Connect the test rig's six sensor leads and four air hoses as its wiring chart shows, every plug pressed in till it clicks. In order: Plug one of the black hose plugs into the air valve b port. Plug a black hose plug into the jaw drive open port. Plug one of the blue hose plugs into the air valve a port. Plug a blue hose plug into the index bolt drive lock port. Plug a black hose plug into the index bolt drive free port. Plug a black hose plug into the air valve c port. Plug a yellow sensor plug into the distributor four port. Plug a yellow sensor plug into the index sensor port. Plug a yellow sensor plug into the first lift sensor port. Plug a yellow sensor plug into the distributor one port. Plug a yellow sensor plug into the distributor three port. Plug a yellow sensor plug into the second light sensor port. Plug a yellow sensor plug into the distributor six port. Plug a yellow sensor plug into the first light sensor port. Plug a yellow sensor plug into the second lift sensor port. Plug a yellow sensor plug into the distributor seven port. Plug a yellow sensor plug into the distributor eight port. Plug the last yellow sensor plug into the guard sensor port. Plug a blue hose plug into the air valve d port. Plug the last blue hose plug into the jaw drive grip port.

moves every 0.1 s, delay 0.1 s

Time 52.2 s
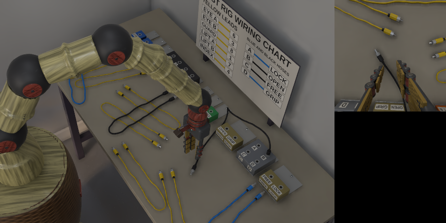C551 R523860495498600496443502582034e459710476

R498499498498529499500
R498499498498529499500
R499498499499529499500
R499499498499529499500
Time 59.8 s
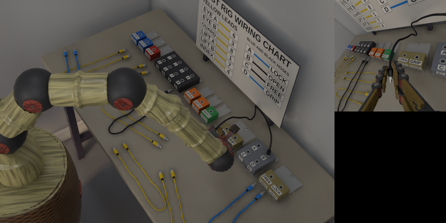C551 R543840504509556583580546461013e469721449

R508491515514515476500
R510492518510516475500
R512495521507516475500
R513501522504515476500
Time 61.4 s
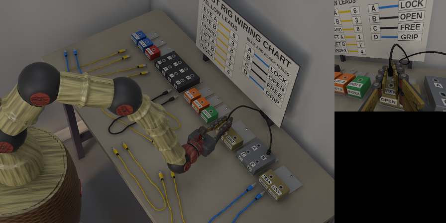C551 R555852523567513573574498433013e465747464

R499505498500500498500
R499505498
R499504499
R499502499
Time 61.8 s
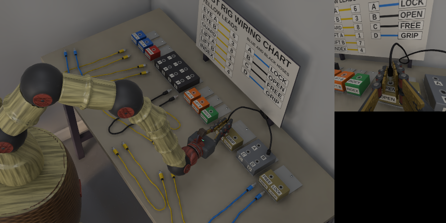C551 R555854522567512573574497433013e466750464

R499502499
R499503499
R499505498
R499508498
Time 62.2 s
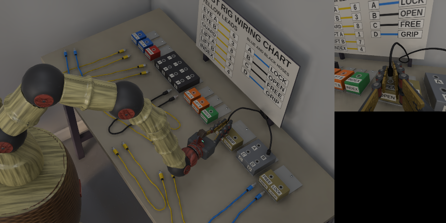C551 R555856522567512573574497433013e466751464

R498511498
R498513498
R497515497
R497515497
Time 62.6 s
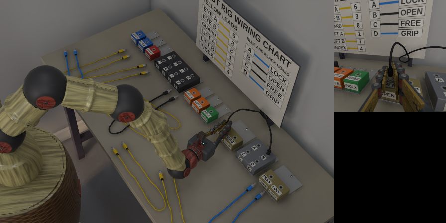C551 R555858522567510574574497433013e467755464

R497509498
R498503498
R499498499
R499496499
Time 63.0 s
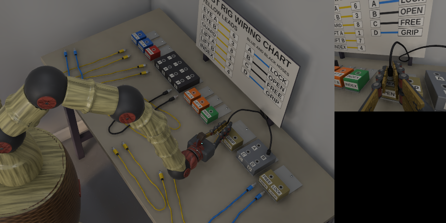C551 R555858522567511574574497433013e467756464

hold
hold
R498497498500500500512
hold
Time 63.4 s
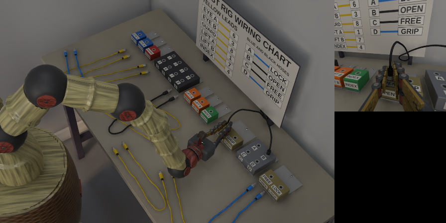C551 R555858522567513573574497433013e467753465

hold
hold
hold
hold
R499498498
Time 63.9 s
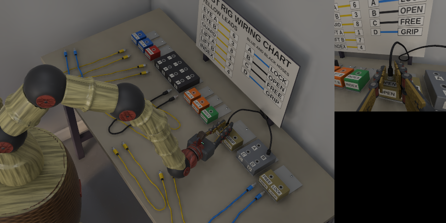C551 R555858522567513573574497433025e467753464

R492495491
R483490481500500499500
R477477474497498497500
R476464473493495495500
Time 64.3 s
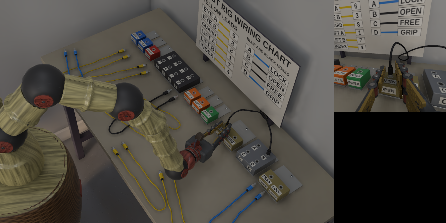C551 R551857519567513573574497433025e466750462

R479455475488490491500
R482455477484486488508
R490459477482485487500
R497464475481484486500
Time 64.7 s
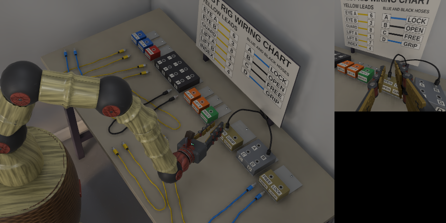C551 R542840508560518578580477444025e459732453

R504472473480483486500
R510479471479483487500
R514486472480482487500
R516490473480481487500
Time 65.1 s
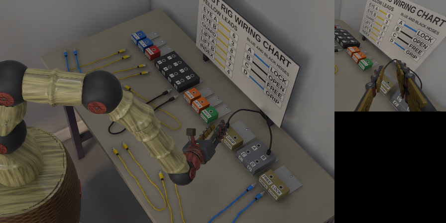C551 R543829497546531583582450474033e454719444

R516494475480480487500
R517495477480480488500
R516498478481480488500
R517498480482480488500
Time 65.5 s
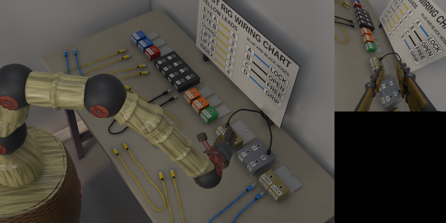C551 R550827487529548583573433514033e457717439

R516499481482480489500
R516500482482479489500
R516501482482479488500
R516503482482479488500
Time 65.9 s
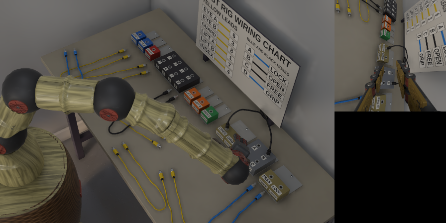C551 R557827478514565574551431551033e463719438

R515504482483479489500
R515506483483478489500
R515509483483478489500
R514511484483478489500
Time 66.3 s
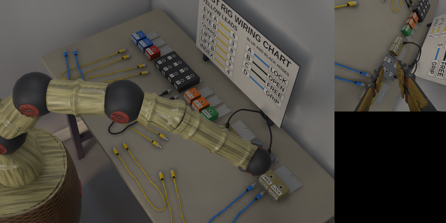C551 R564830470504581559519442579033e469723440

R512516486484478489500
R510519489484477489500
R506525492484477490500
R504527495484477490500
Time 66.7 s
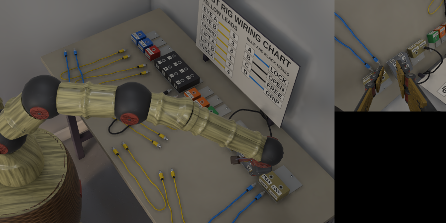C551 R570837463501592539483462591033e474729443

R501531498484478490500
R500532500485479490500
R499532501488482492500
R498529501490485494500
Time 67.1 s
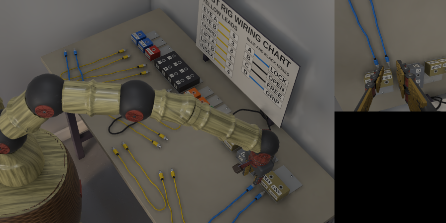C551 R572850461504598518450487585033e475733450

R498523501493490496500
R498517501496494497500
R498507500498497498500
hold
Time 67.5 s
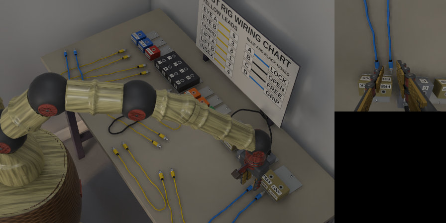C551 R573861462508599509436499576033e475738453

R498498500
hold
hold
hold
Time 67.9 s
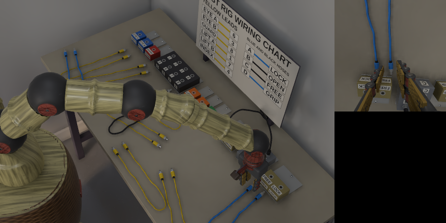C551 R572861462509599508435500576033e475738453

R498503500
R498509501500500499500
R498513501
R499513501501500499500
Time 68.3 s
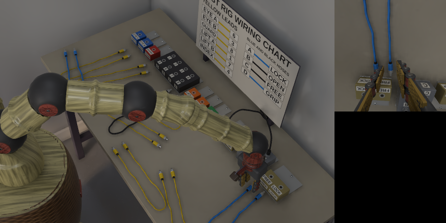C551 R572864462509599508435500576033e476739454

R499512500
R499510499
R499506499
R498504500
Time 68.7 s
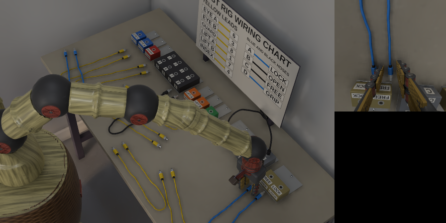C551 R572870462510599509435500576033e477743453

hold
R498502500500500500467
hold
hold
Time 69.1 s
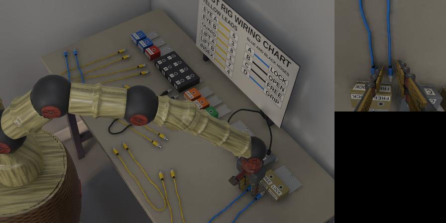C551 R572870462510599509435500576033e477743453

hold
hold
hold
hold
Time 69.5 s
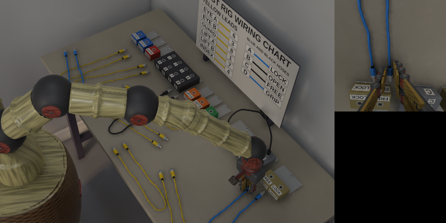C551 R572870463509599509435499576014e477744453

hold
hold
hold
R499498499
R499494499
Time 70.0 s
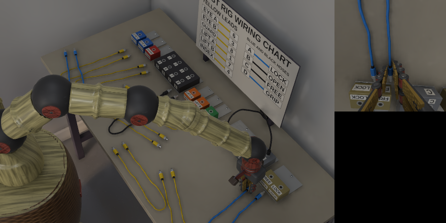C551 R572870462510599509435500576013e477744453

R498488499
R498482499
R498482499
R499484500
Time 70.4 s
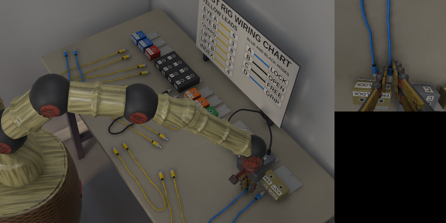C551 R572867462510599509435500576013e476740453

R499490500
hold
hold
hold
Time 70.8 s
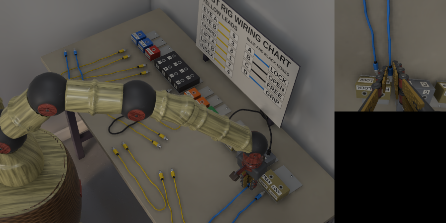C551 R572863462510599509435500576013e475738453

hold
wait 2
R498497500
hold
hold
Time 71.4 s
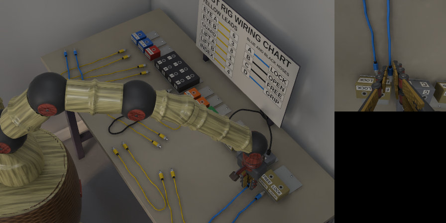C551 R572863462510599509435500576013e475738453

hold
R499490500503504501500
R499481500506509503500
R499474499510515504500
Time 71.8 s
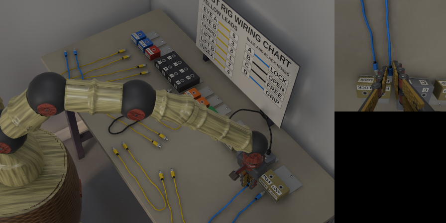C551 R572861462509599511438497578013e475737453

R498474499513520506500
R498473500515522507500
R499474500515523508500
R498477500516524508500
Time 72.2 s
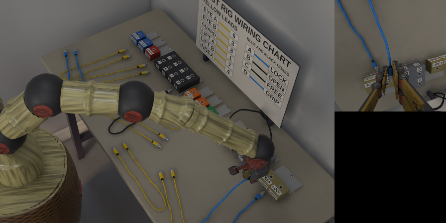C551 R572850462507596527464477590013e474733448

R498478501516524509500
R498478502517524508500
R499480503517524508500
R498482504517524508500
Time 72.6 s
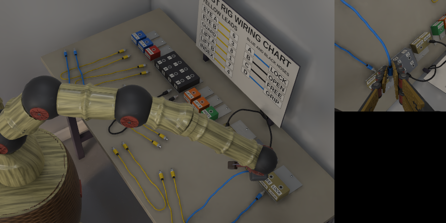C551 R571841463509589546500454589013e473729442

R498481506517523509500
R499482508517523509500
R499485510517523509500
R499487513518522509500
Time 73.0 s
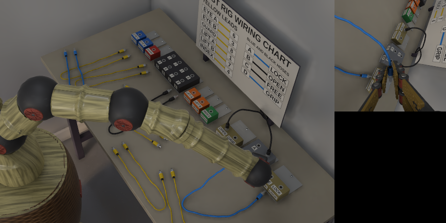C551 R572835465517577562536437569013e471727437

R499489515518521509500
R500492517519521509500
R500494518519521509500
R499497518519521509500
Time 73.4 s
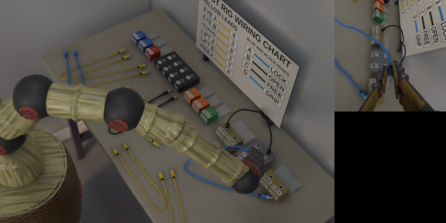C551 R572831472529562573562430535013e468725435

R499498519520520509500
R499500520520520509500
R500502520521520510500
R501502520521519510500
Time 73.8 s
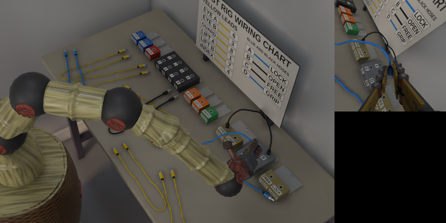C551 R573831480545545577576435494013e466727437

R501503521521518510500
R502504522521517510500
R502505524522517510500
R503507525522517510500
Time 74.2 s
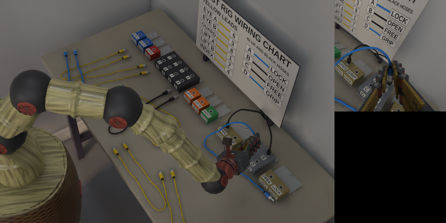C551 R574833489559529575578455456013e466731442

R506509525521516510500
R509513522520515510500
R511516519518513509500
R512519516515511507500
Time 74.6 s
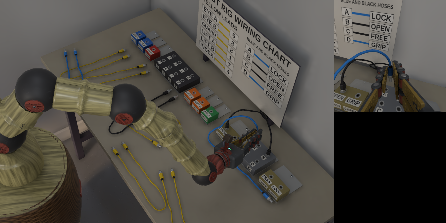C551 R578838498573517567569484429013e468738450

R512521513511509505500
R508522508506505503500
R504521504502502501500
R500515501
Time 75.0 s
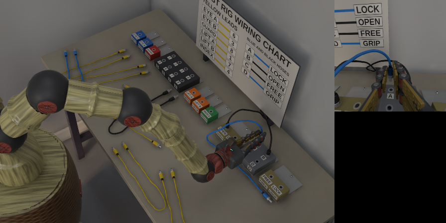C551 R583848503578513561562498421013e472749456

R499510500
hold
R499500500
hold
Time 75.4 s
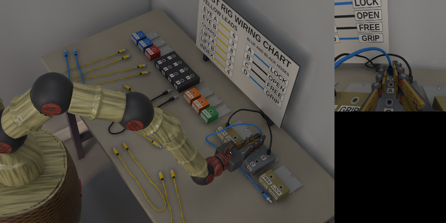C551 R583852503578513561561498421013e473754457

hold
R499503499
R499506499
R499506499501500500500
R500503499
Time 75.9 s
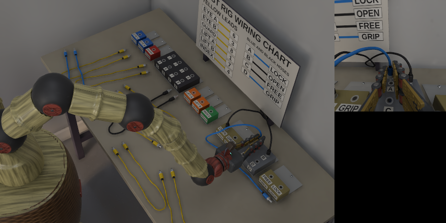C551 R583854503578513561562498421013e473755457

R499502499
R499502500
R499503500
R499505500
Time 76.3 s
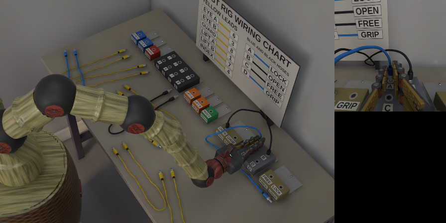C551 R583856503578513561561499421013e474757457

R498508500
R498511499
R497514499
R497516499499500502500
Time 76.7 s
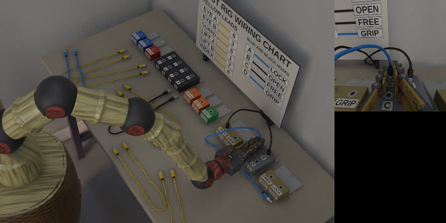C551 R583858503578511561562499421013e474760457

R497516499
R497510499
R498505500
R498499500
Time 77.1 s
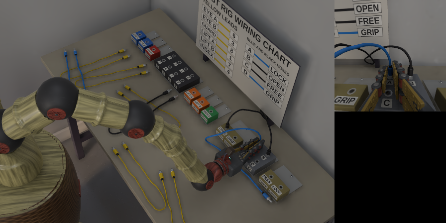C551 R583859503578510561562499421013e475763457

R498498500
R498498500
hold
hold
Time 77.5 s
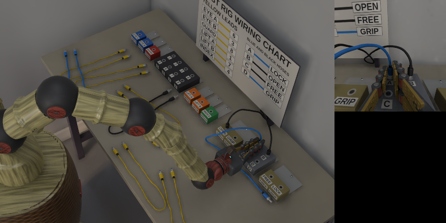C551 R583859503578513561562499421013e474760457

R498498500500500500512
hold
hold
hold
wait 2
